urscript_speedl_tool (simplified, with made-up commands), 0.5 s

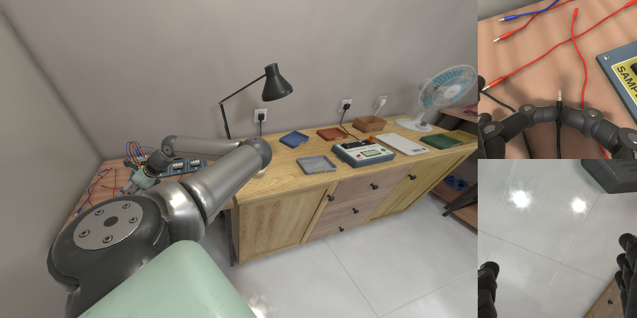R 481 557 -187, 0 100 0, -71 0 71, 126, tips 0 -75 145, 23 74 147, 0 74 147, -23 74 147. L -443 521 452, -70 71 0, 14 13 98, 1, tips 0 12 129, 23 -82 143, 0 -7 132, -23 -82 144. Base. Head 45 38. Camera 552, 0 62 79, 100 0 0

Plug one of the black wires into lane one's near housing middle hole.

right: speedl(in_tool([0.000, 0.000, 0.000, 0.00, 0.00, 0.00]), a=5)
right: rq_move(0)
right: set_thumb([0.000, 0.000, 0.000])
right: set_index([0.000, 0.000, 0.000])
right: set_middle([0.000, 0.000, 0.000])
right: set_ring([0.000, 0.000, 0.000])
left: speedl(in_tool([0.135, -0.050, -0.077, -0.06, 0.02, 0.70]), a=5)
left: rq_move(255)
left: set_thumb([0.000, 0.000, 0.000])
left: set_index([0.000, 0.007, 0.004])
left: set_middle([0.000, 0.000, 0.000])
left: set_ring([0.000, 0.005, 0.003])
set_base([0.000, 0.000, 0.000])
set_head([0.00, 0.00])
